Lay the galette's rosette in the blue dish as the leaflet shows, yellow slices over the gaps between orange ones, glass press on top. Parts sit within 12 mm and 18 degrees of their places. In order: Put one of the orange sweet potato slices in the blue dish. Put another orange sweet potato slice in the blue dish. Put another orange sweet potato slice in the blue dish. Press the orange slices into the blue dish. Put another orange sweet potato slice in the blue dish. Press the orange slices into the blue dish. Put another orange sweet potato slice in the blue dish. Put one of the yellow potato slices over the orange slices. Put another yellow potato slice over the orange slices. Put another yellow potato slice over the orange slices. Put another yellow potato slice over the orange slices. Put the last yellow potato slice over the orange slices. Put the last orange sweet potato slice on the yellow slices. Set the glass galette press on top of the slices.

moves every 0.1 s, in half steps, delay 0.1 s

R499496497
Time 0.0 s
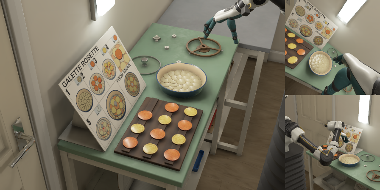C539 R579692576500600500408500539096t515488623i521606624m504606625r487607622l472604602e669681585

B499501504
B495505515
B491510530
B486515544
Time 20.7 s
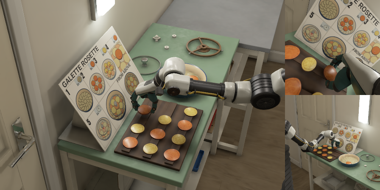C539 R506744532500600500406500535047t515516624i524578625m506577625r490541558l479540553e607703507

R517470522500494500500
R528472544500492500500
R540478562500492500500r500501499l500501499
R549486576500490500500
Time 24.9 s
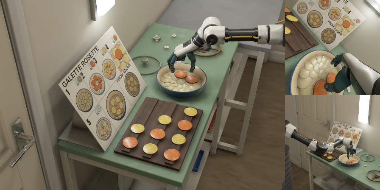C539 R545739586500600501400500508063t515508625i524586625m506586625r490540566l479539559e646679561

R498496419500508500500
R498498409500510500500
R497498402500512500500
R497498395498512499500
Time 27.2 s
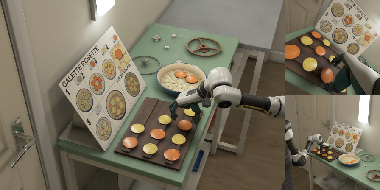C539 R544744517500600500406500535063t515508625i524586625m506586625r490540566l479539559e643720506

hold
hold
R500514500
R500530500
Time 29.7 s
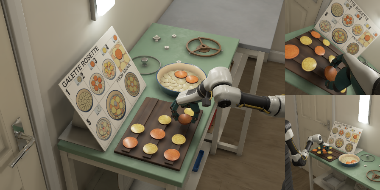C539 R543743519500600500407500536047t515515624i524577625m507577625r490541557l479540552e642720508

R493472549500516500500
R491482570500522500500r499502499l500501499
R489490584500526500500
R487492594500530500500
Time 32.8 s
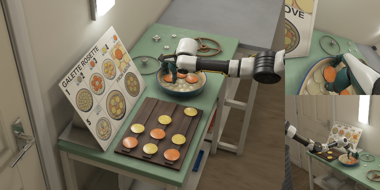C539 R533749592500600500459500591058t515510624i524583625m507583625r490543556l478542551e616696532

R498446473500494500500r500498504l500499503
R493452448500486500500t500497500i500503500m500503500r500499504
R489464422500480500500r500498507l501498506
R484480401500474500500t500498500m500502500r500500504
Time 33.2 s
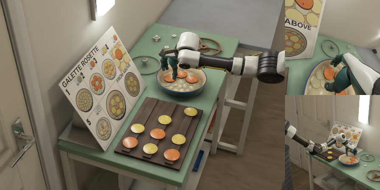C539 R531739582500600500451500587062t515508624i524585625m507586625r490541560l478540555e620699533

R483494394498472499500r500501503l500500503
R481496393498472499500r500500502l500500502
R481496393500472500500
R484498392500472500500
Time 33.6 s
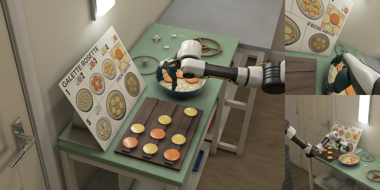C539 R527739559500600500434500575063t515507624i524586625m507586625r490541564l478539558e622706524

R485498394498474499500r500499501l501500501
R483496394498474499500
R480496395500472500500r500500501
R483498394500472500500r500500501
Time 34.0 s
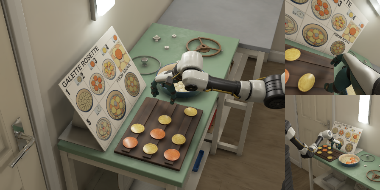C539 R523739536500600500420500560063t515507624i524586625m507586625r490540565l479539559e620711511

R484498392499472502500
R482498396499472502500
R485502405500476500500
R488510419498480499500
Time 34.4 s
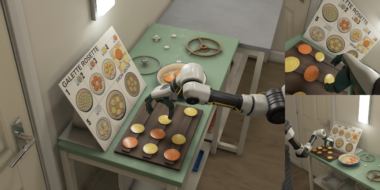C539 R520739514500600500410500543063t515507624i524586625m507586625r490540566l479539559e619713496

R492520441498484499500
R495524465500490500500
R500516483
R502504494
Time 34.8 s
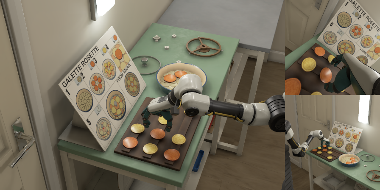C539 R518744506501600500406500535063t515507624i524586625m507586625r490540566l479539559e619713490

hold
hold
R500514500
R500530500499498502500
R502532501
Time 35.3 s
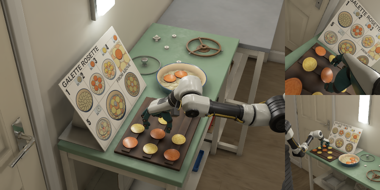C539 R518746506500600500406500535063t515507624i524586625m507586625r490540566l479539559e619714490

R502522501t500506500i500494500m500494500
R503512499t500502500i500499500m500499500
Rt500506500i499497500m500497500r500500499l500500499
R501498498i500495500m500495500r500500501l500499500
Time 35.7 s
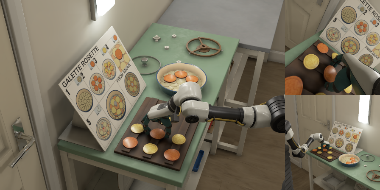C539 R518751506500600500406500534057t515511624i524582626m507583625r490540566l479539559e620714491

Rt500504500i500495500m500495500r500500501
Rt500499500i500499500m500495500l500500501
Rt500502500i500499500m500499500
Rt501507499i500497499m500498499r500500498l500501499
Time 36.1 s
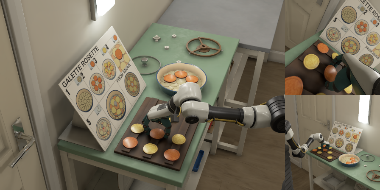C539 R518751506500600500406500534052t515512625i524580626m507579625r490540566l479539560e620714491

R503494499t501513499i499495499m500497499r500500497l501500497
R503486499i499495500m500496499r500500497l501501497
R503476497t500512499i499493500m500494499r500500497l501501497
R502464496m500493499r500500497
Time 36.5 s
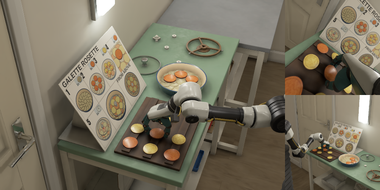C539 R518750506500600500406500535049t515515624i523579625m507579625r490540564l479540557e620714491

R501458498i500492499r500500497l500500498
R503470499i500493499r500500497l500500498
R503486499
Rr500501497l500501498
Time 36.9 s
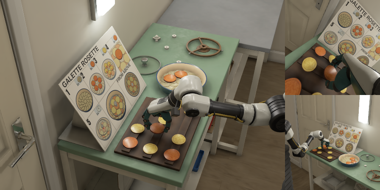C539 R518744506499600500406500535047t515515624i524578625m507578625r490540560l479540554e619713491

hold
R502494501
R506482511t501512498i499495499m499495499r500501498l500501498
R510470528501502498500
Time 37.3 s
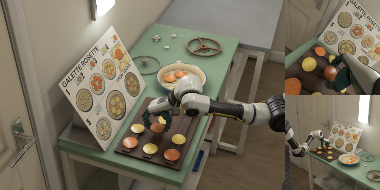C539 R518744506500600500406500535047t515515624i524577625m507577625r490541558l478541553e619713491

R517472552
R522480574t501511499r500502499
R527490589
R529492598
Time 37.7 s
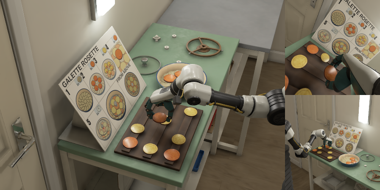C539 R521739519500600500406500535047t515516624i523578625m506577625r490543556l478542551e621713506

R530494601
R529496603500502500500
R530496601
R531496603
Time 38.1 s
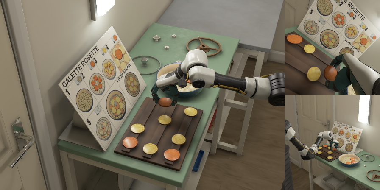C539 R527739542501600500407501536047t515516624i523578625m506577625r490543556l478542551e629708527

R530496601
R530496601
R529502598502502501500
R527512593t500511499
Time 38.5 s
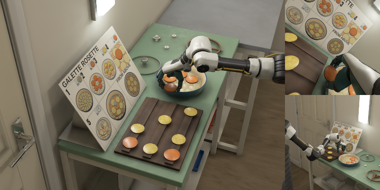C539 R533739565501600500407501536047t515516624i523578625m506577625r490543556l478542551e635698543

R520530567
R513542538
R505540513
R502528501t500508499i500496500m500496499
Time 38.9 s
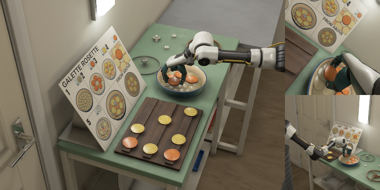C539 R537747578501600500407501537047t515515625i523578625m506577625r490543556l478542551e636697545

R501512498t500503500i500499500m500499500
R501504498t500499500i500501500m500501500
R501498498t500497500i500503500m500503500
Rt500496500i500504500m500504500
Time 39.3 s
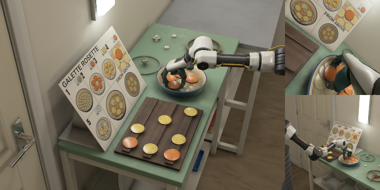C539 R537750578501600500407500537049t515514625i523579625m506578625r490543556l478542551e636698544

hold
hold
hold
Rm500501500
R502486496499500502500
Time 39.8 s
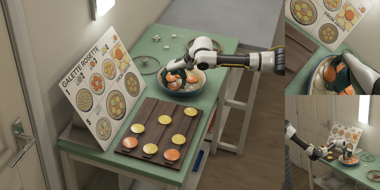C539 R537750578501600500407500537057t514511625i524582625m506582625r490543556l478542551e636698544

R502468496m500501500
R495452487r500498504l500498503
R484448465l500499503
R470454440t500497500i500503500m500503500r500498507l501498506
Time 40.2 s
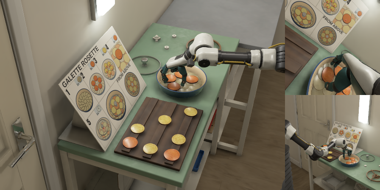C539 R536743576500600500407500537057t514510625i524582625m506583625r490542558l478541552e636696546

R461472421r500500504l500500503
R453488409i500503500r500500504l500500503
R452496407l500500502
R452498407r500500502
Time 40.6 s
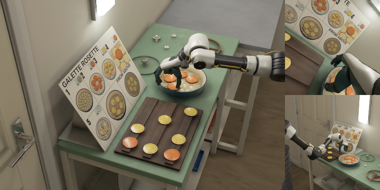C539 R527739559500600500407500537063t514508625i524586625m506586625r490541563l478540557e627703532

R453498409500498500500l501499502
R453496408r500499501
R455496408
R455496410r500499501
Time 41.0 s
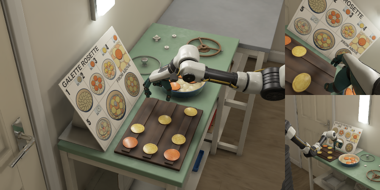C539 R516739539500600500407500536063t514507625i524586625m506586625r490541565l479539559e616707514

R455496410
R453496408
R453498408
R455498410500498500500
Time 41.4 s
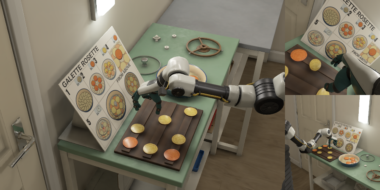C539 R507739522500600500407500536063t514507625i524586625m506586625r490540566l479539559e608705501

R455498410
R459500416
R463508422
R472516441
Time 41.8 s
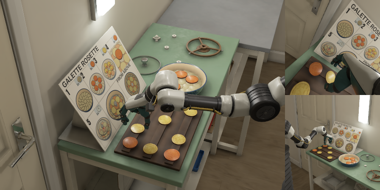C539 R496740501501600500406501535063t514507625i524586625m506586625r490540566l479539559e598697484

R485520464
R494518483
hold
hold
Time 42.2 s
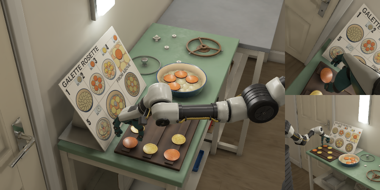C539 R493744494501600500406501535063t514507625i524586625m506586625r490540566l479539559e596695481

hold
hold
R502514501
R504530502
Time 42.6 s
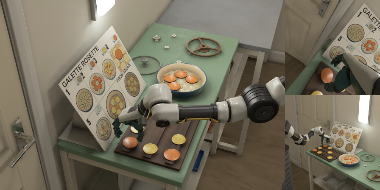C539 R493746494500600500406500535063t514507625i524586625m506586625r490540566l479539559e596694481

R504530502
R504522500t501505500i500494500m500494500
R503510499501500503500t501511500i500489500m500490500
R503504497t501500500i500498500m501500500
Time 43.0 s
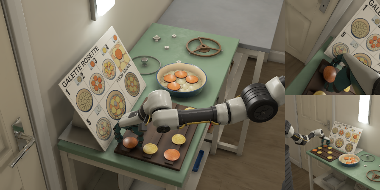C539 R493751495500600500406500535053t515512625i524580625m506580625r490540566l479539559e596695482

R502498496t500504500i500498500m500498500r500500499
Rt500508499i500497500m500497499r500500497l500500498
Rt500512499i500494500m500494499
R503496499r500500497l501500497
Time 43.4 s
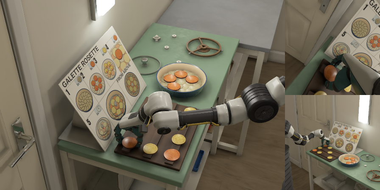C539 R493752495499600500406499535050t515514625i524580625m506579625r491540564l479539558e596695482

Rt501511499i499492499m500493499r500500497
R503494499i499492499l501501498
R503486499t501511498r500500497l500500498
R503476499l500500498
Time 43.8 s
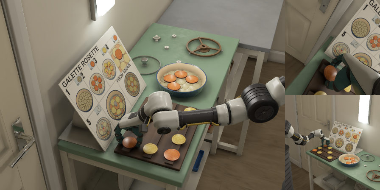C539 R493751495499600500406499535047t515515625i524578625m506577625r491540560l479540555e596695482

R503464499r499500497l500500498
R503458497
R503470497t501511499r500501498l500501498
hold
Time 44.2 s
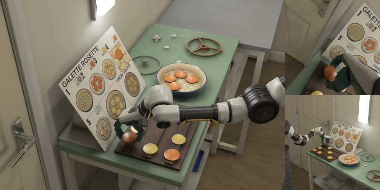C539 R493744495499600500406499535047t515515624i524578625m506577625r490540558l479540553e597695481

hold
R501494498r499501499l500501499
R502492501
R510482508501502498500
R518470520501506498500r500502499
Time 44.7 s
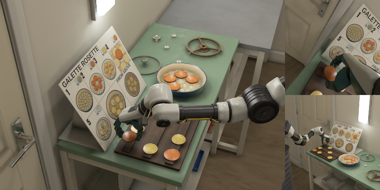C539 R493744495500600500406500535047t515515624i524578625m506577625r490541556l478541551e597696482

R531470541500510500500
R547478560500514500500
R560486576500518500500
R567492585500520500500
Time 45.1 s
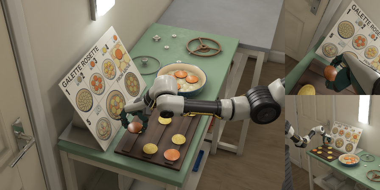C539 R501739505500600500410500543047t515515624i524578625m506577625r490543556l478541551e604703489

R568496588499520497500
R566496587501520498500
R567496590500520500500
R569498591500520500500
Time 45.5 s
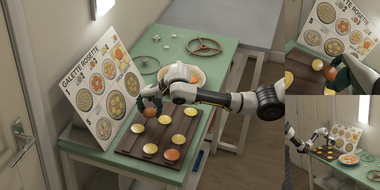C539 R515739525500600500418500557047t515515624i524578625m506577625r490543556l478541551e614709503

R568496588501520498500
R568496588501520498500
R567494590500522500500
R567494590500522500500
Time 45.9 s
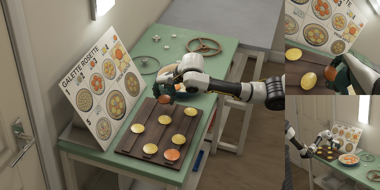C539 R529739545500600500427500568047t515515624i524578625m506577625r490543556l478541551e626710520

R568496588500520500500
R568498588500520500500
R564502587501520498500
R562510581501520498500
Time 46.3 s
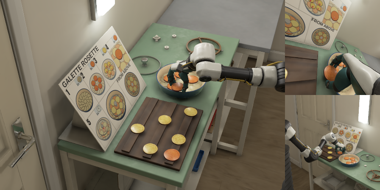C539 R543739565500600500439500579047t515515624i524578625m506577625r490543556l478541551e639703539

R545528559500514500500
R529542535500508500500
R514540514
R504528502t501508499i500495499m500496499
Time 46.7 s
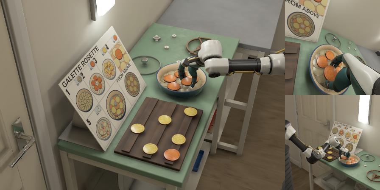C539 R551745577500600499446501584047t515515624i524578625m506577625r490543556l478541551e645700545

R499514497502500501500t500503500i500498500m500499500
R499504497t500499500i500501500m500501500
Rt500497500i500504500m500503500
Rt500496500i500505500m500505500
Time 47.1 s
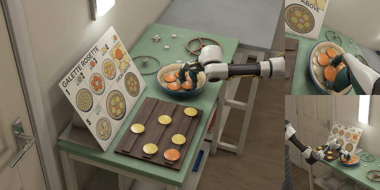C539 R551750577500600500446500584050t515514624i524579625m506578625r490543556l478541551e645702543

hold
Rr500498502l500499501
Rr500499504l500499503
R501498498r500497505l501497504
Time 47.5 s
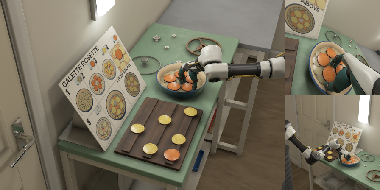C539 R551750577500600500446500584057t515510624i524583625m506582625r490542557l478541552e645702543

R501486498r500499506l501499505
R502466496
R500452485500494500500t500501500r500501503l500500503
R500452463500484500500r500500502
